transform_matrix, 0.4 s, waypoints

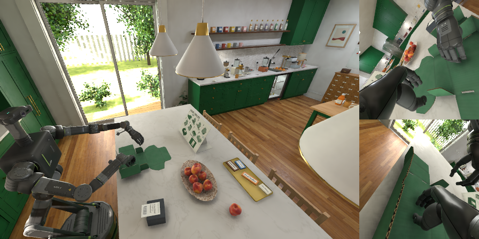R 553 -18 17, 13 -2 -99, 21 98 1, 23, tips 14 29 123, 21 65 124, 4 70 125, -12 70 122, -28 72 109. L 663 130 112, 29 -7 -95, -44 88 -20, 31, tips 15 -24 124, 21 -70 125, 4 -70 126, -12 -71 122, -27 -72 109. Base. Camera 658 -1024 1042, 29 80 -53, 94 -35 -1
right matrix: -0.969 0.211 0.131 0.553 0.210 0.978 -0.016 -0.018 -0.131 0.012 -0.991 0.017; gripper: 0.023; thumb: 0.014 0.029 0.123; index: 0.021 0.065 0.124; middle: 0.004 0.070 0.125; ring: -0.012 0.070 0.122; little: -0.028 0.072 0.109
left matrix: -0.852 -0.436 0.291 0.663 -0.474 0.878 -0.072 0.130 -0.224 -0.199 -0.954 0.112; gripper: 0.031; thumb: 0.015 -0.024 0.124; index: 0.021 -0.070 0.125; middle: 0.004 -0.070 0.126; ring: -0.012 -0.071 0.122; little: -0.027 -0.072 0.109
base: 0.000 0.000 0.000

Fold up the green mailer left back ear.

right matrix: -0.970 0.211 0.118 0.550 0.208 0.977 -0.042 -0.024 -0.124 -0.016 -0.992 -0.004; gripper: 0.029; thumb: 0.015 0.026 0.124; index: 0.020 0.069 0.125
left matrix: -0.933 -0.157 0.324 0.658 -0.167 0.986 -0.003 0.129 -0.319 -0.057 -0.946 0.111; thumb: 0.015 -0.023 0.125; index: 0.021 -0.070 0.126; ring: -0.012 -0.070 0.122
